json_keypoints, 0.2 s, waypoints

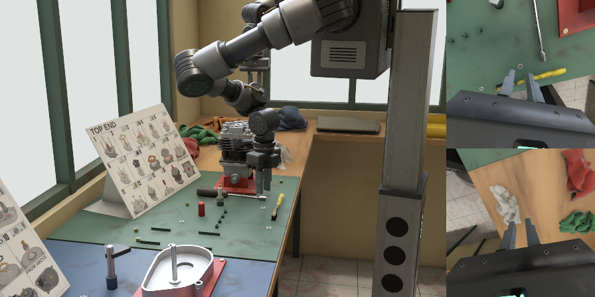R 489 -310 1088, 0 0 -100, 98 18 0, 20. L 273 149 873, 1 0 -100, -31 -95 0, 25. Base. Camera -261 1545 1435, 41 -87 -28, -90 -43 -1
{"right": {"points": [488.9, -310.0, 1208.2, 469.1, -313.9, 1088.2, 508.9, -306.8, 1088.2]}, "left": {"points": [272.7, 149.1, 992.6, 266.6, 127.6, 872.5, 280.4, 170.6, 872.6]}, "base": [0.0, 0.0, 0.000]}

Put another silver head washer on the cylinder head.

{"right": {"points": [488.8, -310.0, 1208.0, 468.9, -313.9, 1088.1, 508.7, -306.8, 1088.0]}, "left": {"points": [272.7, 149.3, 990.0, 266.6, 127.8, 870.0, 280.4, 170.7, 870.1]}}
